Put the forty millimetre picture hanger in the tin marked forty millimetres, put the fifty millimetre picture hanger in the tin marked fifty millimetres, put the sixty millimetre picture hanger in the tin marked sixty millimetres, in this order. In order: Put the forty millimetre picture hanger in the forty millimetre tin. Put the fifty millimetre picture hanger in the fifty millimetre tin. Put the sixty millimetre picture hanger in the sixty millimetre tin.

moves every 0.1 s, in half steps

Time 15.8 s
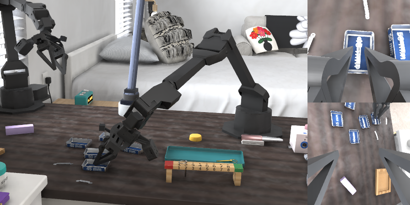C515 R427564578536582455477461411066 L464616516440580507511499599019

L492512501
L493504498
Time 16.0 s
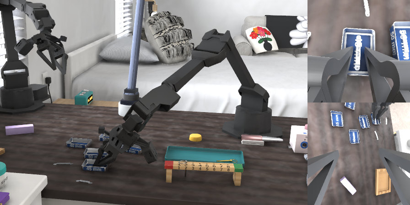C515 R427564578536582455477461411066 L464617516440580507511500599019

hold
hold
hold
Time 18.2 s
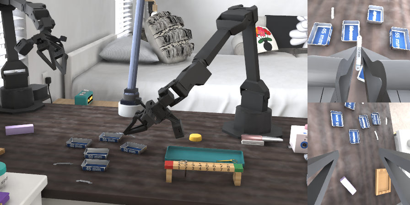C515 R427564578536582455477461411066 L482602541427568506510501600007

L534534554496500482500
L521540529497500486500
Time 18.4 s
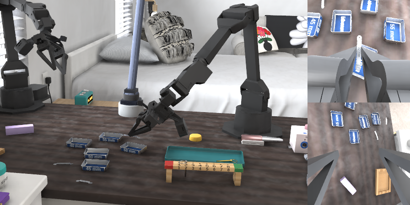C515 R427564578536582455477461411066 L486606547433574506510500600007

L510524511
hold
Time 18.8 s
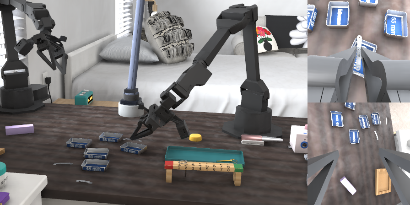C515 R427564578536582455477461411066 L487609548435575506510501600007

L496510499497500497500
L495522498497500492500
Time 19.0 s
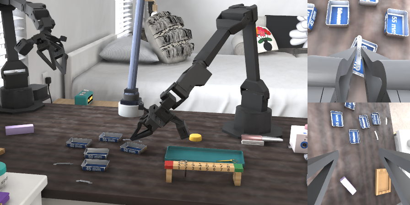C515 R427564578536582455477461411066 L487610548435576506510501600007

L497536503497500491500
L499538504497500492500
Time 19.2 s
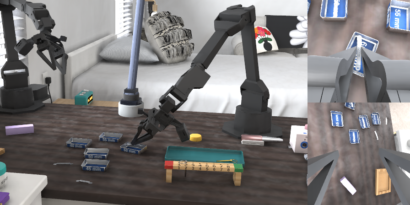C515 R427564578536582455477461411066 L488613548438578506509500600007

L498530501
L500526500
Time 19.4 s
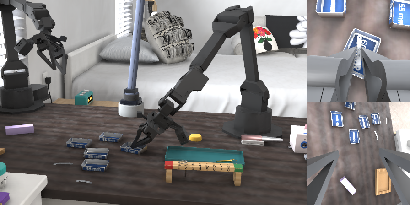C515 R427564578536582455477461411066 L488617548439579505510501599007

L500516500500500500500
hold
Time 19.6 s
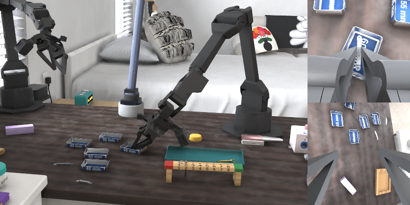C515 R427564578536582455477461411066 L488617548439579505510501599007

hold
L501504502500500500510
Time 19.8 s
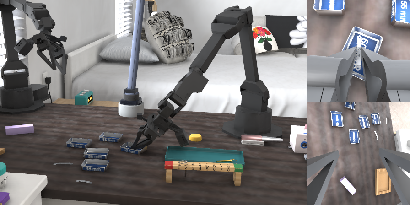C515 R427564578536582455477461411066 L488617548439579505510501600007

L501504502500500500508
hold
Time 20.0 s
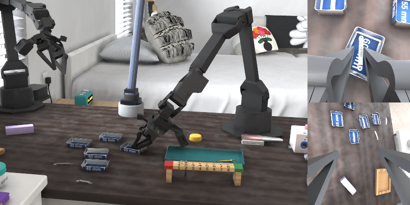C515 R427564578536582455477461411066 L488617548438579505509501600015

hold
L501498502
L496464499498502505500
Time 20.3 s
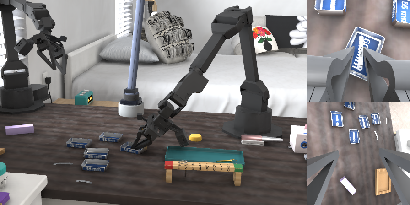C515 R427564578536582455477461411066 L488618548438579505509501600015

L496422499496502512540
L506388506496502518540
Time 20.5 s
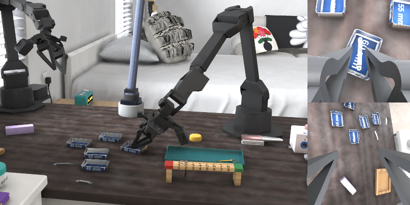C515 R427564578536582455477461411066 L488614548437578506510501599025

L526368514498500524540
L551376525500500530500
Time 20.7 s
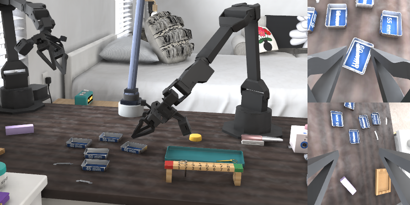C515 R427564578536582455477461411066 L490605550433574505510502599043

L566386532502500535500
L564402531502500535500
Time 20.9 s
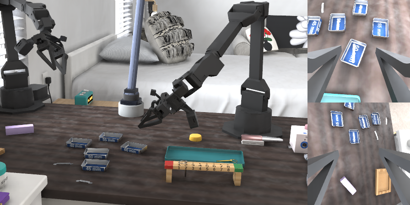C515 R427564578536582455477461411066 L495597552427568506511503599060

L554420526504498530500
L534446518503498522500
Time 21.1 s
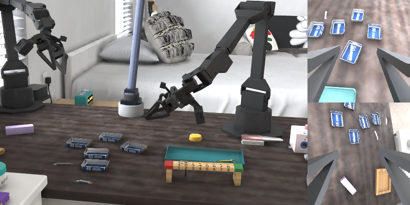C515 R427564578536582455477461411066 L499593554423563507511503599060

hold
hold
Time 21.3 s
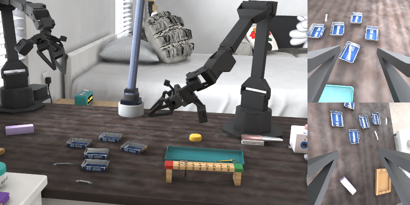C515 R427564578536582455477461411066 L501591555421560507510502599060

hold
L500482500
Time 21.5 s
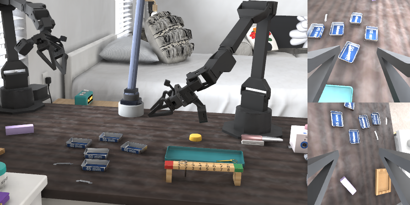C515 R427564578536582455477461411066 L501591555420560507510501599060

hold
hold
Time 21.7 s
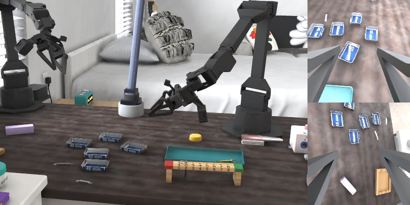C515 R427564578536582455477461411066 L501590555420560507510501599060

hold
hold
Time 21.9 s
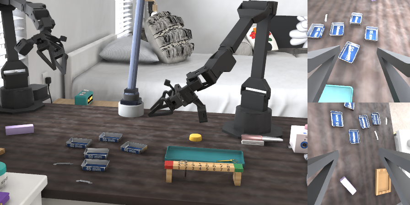C515 R427564578536582455477461411066 L501590555420560507510502599060

hold
hold
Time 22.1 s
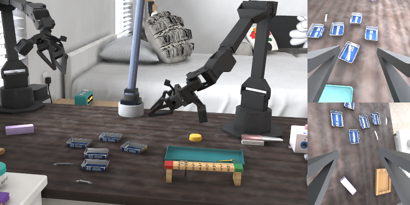C515 R427564578536582455477461411066 L501590555420560507510502599060

done
